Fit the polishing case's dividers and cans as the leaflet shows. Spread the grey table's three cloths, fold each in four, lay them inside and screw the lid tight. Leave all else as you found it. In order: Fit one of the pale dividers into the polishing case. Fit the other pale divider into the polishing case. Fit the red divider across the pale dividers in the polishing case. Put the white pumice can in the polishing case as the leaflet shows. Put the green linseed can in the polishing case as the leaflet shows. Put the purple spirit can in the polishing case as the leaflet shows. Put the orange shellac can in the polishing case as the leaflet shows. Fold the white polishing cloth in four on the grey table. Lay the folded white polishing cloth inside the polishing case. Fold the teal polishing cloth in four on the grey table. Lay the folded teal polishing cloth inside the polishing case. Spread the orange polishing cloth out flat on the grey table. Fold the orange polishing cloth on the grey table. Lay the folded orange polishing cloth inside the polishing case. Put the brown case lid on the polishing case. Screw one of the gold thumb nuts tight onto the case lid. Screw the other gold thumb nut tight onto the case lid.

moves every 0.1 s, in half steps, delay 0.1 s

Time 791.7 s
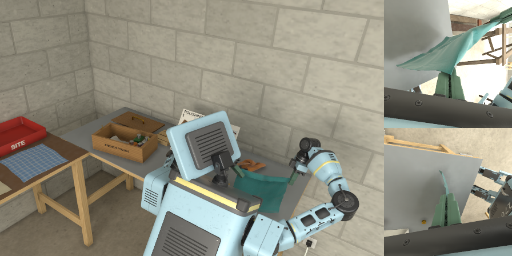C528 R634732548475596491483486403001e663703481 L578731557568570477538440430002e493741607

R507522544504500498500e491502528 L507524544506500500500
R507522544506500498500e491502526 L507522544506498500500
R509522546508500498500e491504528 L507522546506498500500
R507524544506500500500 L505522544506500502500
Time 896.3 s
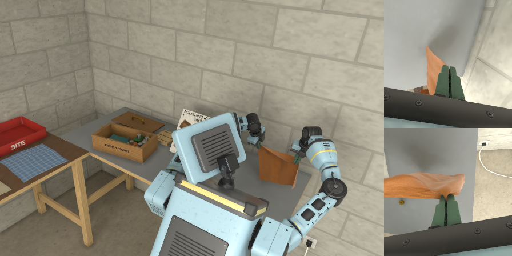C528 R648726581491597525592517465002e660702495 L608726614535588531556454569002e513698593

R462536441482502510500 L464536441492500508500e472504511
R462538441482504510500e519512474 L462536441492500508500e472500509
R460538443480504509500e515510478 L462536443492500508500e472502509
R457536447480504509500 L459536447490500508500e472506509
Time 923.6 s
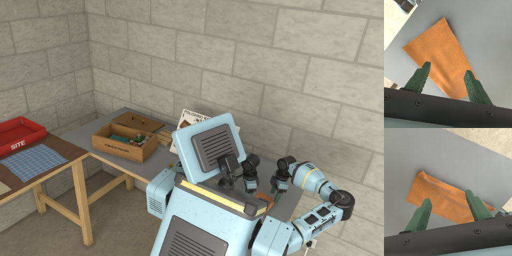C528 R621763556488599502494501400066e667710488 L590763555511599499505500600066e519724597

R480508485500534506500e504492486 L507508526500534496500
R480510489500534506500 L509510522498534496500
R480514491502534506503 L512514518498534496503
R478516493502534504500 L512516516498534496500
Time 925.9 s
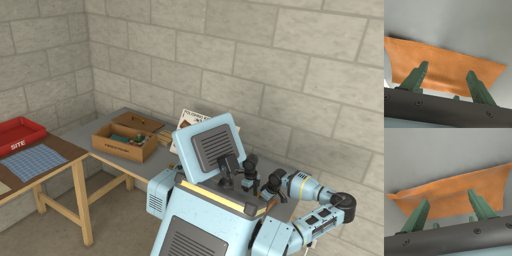C528 R608776553484598515430500428072e668712487 L597777565514598486569500573072e517735598

R498530504 L500530498e498508500
R498528504 L500526498
R500524502 L500522500
R500516502 L500518500
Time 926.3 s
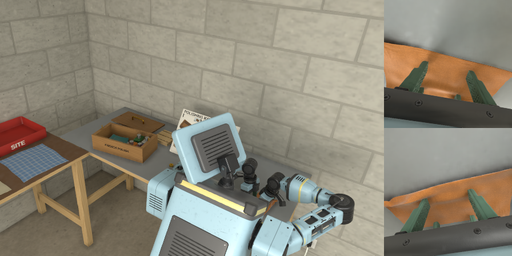C528 R608782553484598514430500428072e668715488 L597782565514598486569500573072e517738598

R500510502500500500497 L500512498
R500506500 L500506498500500500497
R502504500500500500490
R502504500
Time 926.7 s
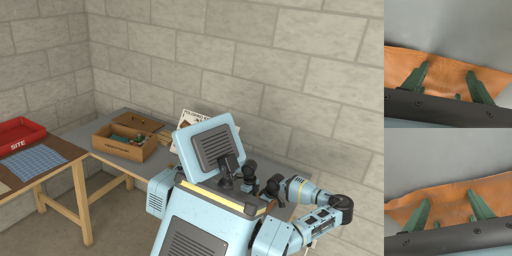C528 R608783553484598514430499428062e668716489 L597782564515598486569500573070e516738598

R502504500500500500510
hold
hold
hold
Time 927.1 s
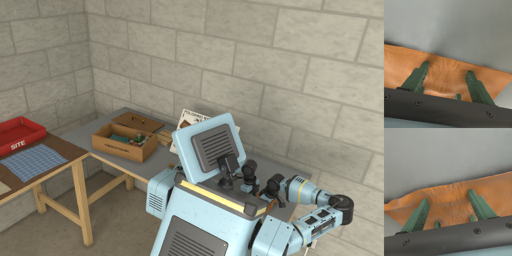C528 R608783554484598515430499428072e668716488 L597782565515598486569500573069e516738598

L500508500500500502503
hold
hold
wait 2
R500506500500500498497 L500508500498500500497
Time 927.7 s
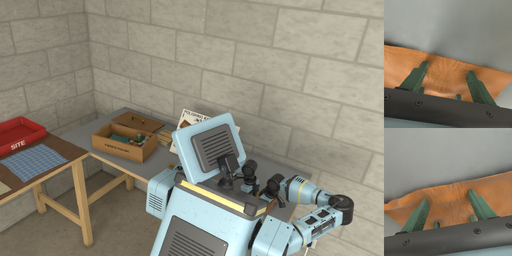C528 R608783554484598515430499428072e668716488 L597782565514598487569500573072e517738598

hold
R500506500500500500497 L500508500500500502497
L500508500500500502500
R502506500500500500497 L500508500500500502497
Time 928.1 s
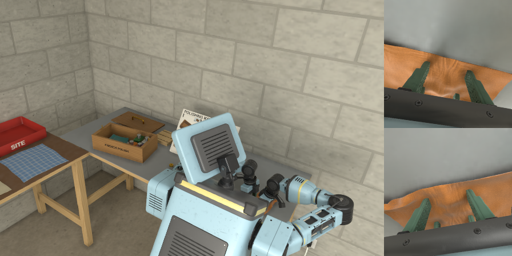C528 R608783553484598514430499428067e668716489 L597782565514598487569500573067e517738598

hold
R502506502500500498497 L500508500498500500497
hold
R502506500500500500497 L498508500500500502497
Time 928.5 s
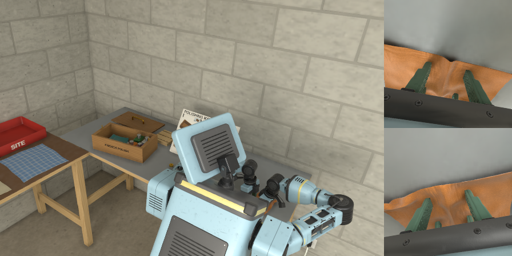C528 R608783553485598514431500428061e668716489 L597782565515598486569500573061e517738598

L500508498500500502500
R502506500500500500497 L500508498498500502497
hold
R502506500500502498497 L500508500500500500497
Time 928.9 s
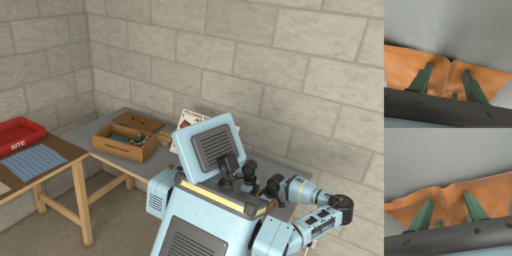C528 R608783553484598514431499428056e668716489 L597782564514598486569500573056e517738598

hold
R502506500500500500497 L498508500498500502497
hold
R502506502500500500497 L500508500500500502497
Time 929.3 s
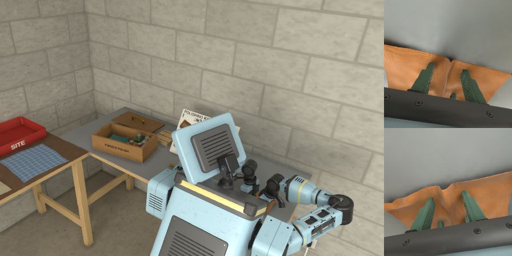C528 R608783553484598514430499428050e668716489 L597782564515598486569500573050e517738598

hold
R502506500500500498497 L498508500500500500497
hold
R502506500500500500497 L500508500498500502497
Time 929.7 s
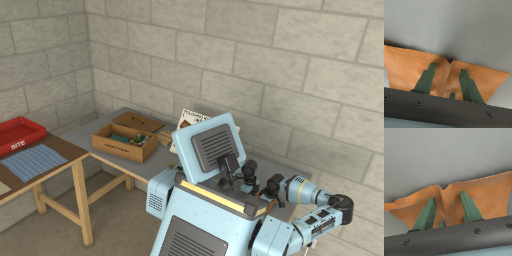C528 R608783553485598515430500429045e668716489 L597782564515598487569499573044e516738598

hold
R502506500500500500497 L500508500500500502497
hold
R502506500500500500497 L500508500500502500497
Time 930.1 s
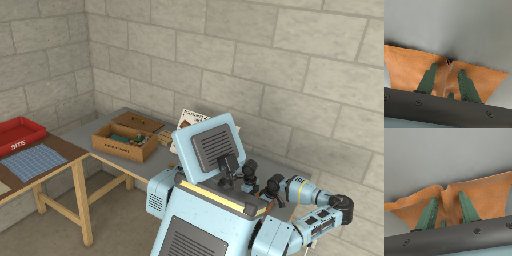C528 R608783553484598515430500428039e668716489 L597782564514598487568500573039e517738598

hold
R502506500500500498497 L500508500498500502497
hold
R502506500500500500497 L498508500500500500497
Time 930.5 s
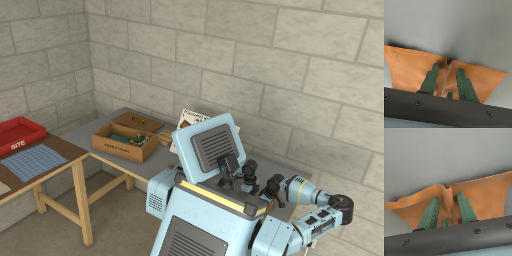C528 R608783553485598515430500429034e668716489 L597782564514598486569500572033e517738598

hold
R502506500500500500497 L500508500500500502497
hold
R502506500500500500497 L500508500498500502497
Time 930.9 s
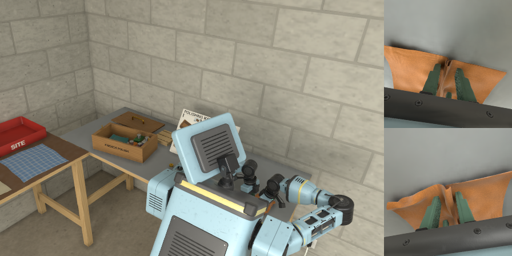C528 R608783553484598515430500429028e668716488 L597782564514598487569500572028e517738598

hold
R500506500500500500497 L500508500500500500497
hold
R500506500500500498497 L498508500500500502497
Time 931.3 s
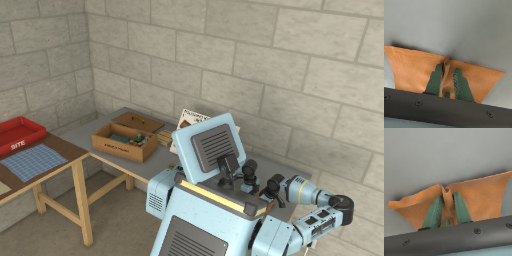C528 R608783553484598515430500429023e668716488 L597782564515598487569500573022e517738598

hold
R502506502498498500497 L500508500498500500497
hold
R502506500500500500497 L500508500500500502497
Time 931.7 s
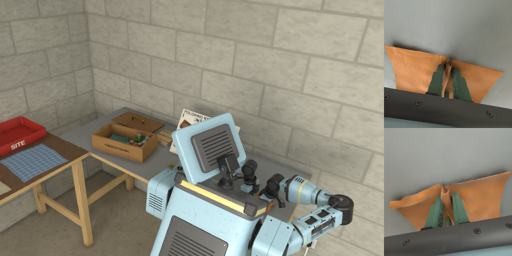C528 R608783554485598514431500428017e668716489 L597782564515598486569500573017e517739598

L500508500500500502500
R502506500500500500497 L498508500500500500497
hold
R502506500500500500497 L500508500500500502497
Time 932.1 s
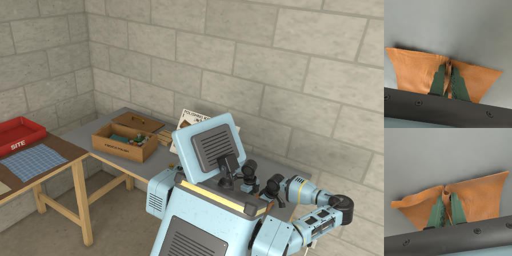C528 R608783554485598515431500428012e668716489 L597782564515598487569499573013e516738598

hold
R502506500500500500497 L500508500498500502497
hold
L498508500500500500497
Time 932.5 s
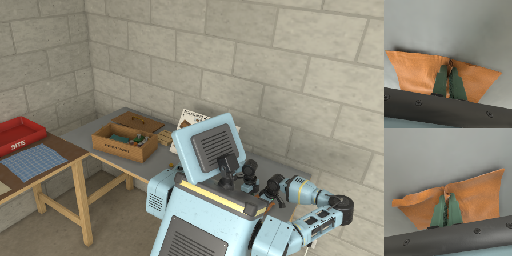C528 R608783554484598515431500428004e668716488 L597782564514598486569500573007e517738598

hold
L500508500
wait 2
R502506500498500500497 L500508500500500502492
hold
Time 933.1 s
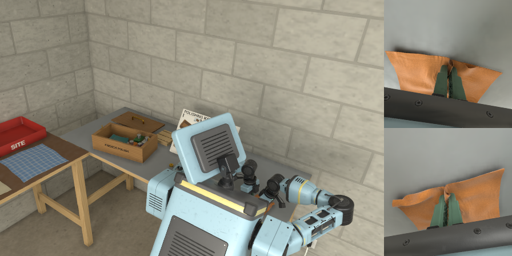C528 R608783553484598515431500428003e668716488 L597782564515598486569500573004e517738598

hold
hold
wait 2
R502500500 L500502500
R500494500e498488500 L500496500
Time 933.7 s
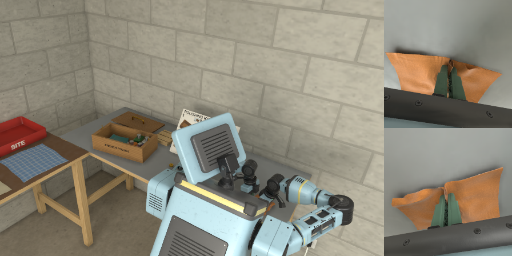C528 R608783553484598514431500428003e668716489 L597782564514598486569500573004e517738598

R500482500 L500484500
R500470500 L500470500
R500460500 L500460500
R500452500 L500452500
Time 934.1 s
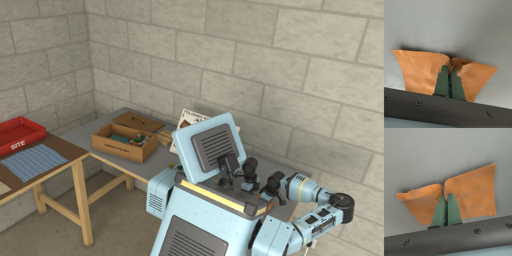C528 R608776554485598514431500428003e667712488 L597777564514598486569500573004e517735598

R500448500 L498446500
R498442500 L496442500
R496436500500498500500e492466494 L496436500498498500500e500460500
R494432500500496500500e490464496 L496432500498496500500
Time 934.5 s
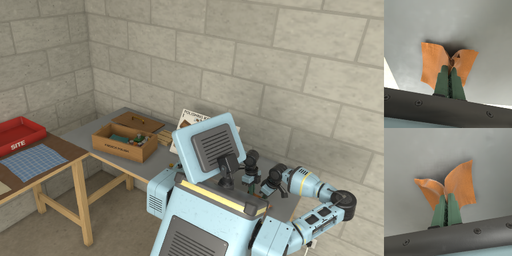C528 R608764554484598514431500428003e666706486 L596764564514598486568500573004e518728598

R492430502e490468498 L492430500500496500500
R492432502500496500500e488468500 L488430498
R484434504500496500500 L480434501500496500500
R472436507500494500500 L472436505500494500500
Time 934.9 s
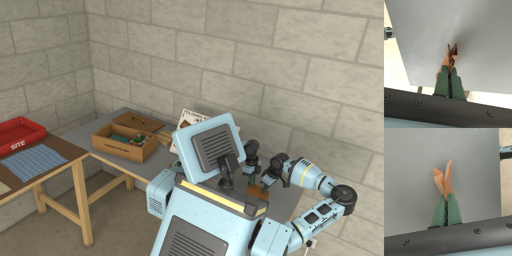C528 R605748554484598514433500426003e664699487 L594748564515598487566500575004e517720598

R460440511500494500500 L460440507500494500500
R452444513500492500500 L448444509500492500500
R448446515500492500500 L444446510500492500500e446452507
R444446516500492500500 L442446510500492500500e438446504
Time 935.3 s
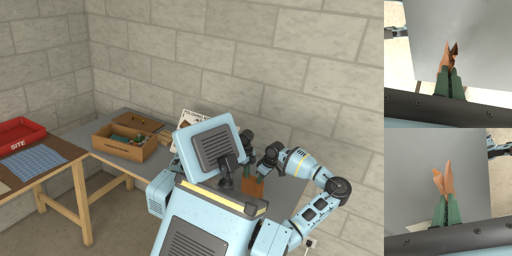C528 R595735557483598513437500422003e657693493 L583736566516598488562500579004e508712599

R444446516500492500500 L440446510500492500500
R446450515500490500500 L442448510500492502500e448464499
R450454513500492500500e461490537 L448452511500492502500e446458495
R458460511500494500500 L454460509500494500500e454470495
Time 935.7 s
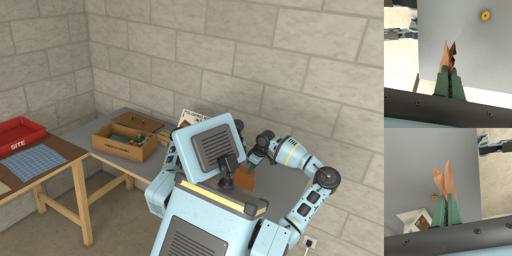C528 R583724560483598512442500418003e647688501 L570724569516598489557500582004e496703599

R470470509500496500500 L466470505500496500500e468484497
R480480507500496500500 L480480503500496500500e482490498
R490490504 L492490502
hold
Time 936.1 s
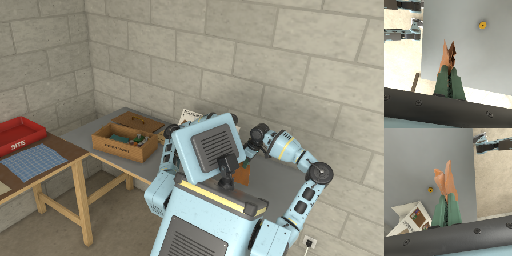C528 R578719561482598511445500417003e643686504 L565719570517598489554500584004e491700598

L500500500
hold
hold
hold
